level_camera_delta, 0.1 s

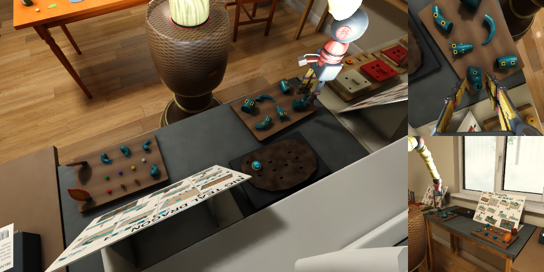R 375 616 537, -1 100 0, -3 0 100, 50. Camera 694, -1 86 51, 100 2 0

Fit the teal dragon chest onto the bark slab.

R501525499500500500500
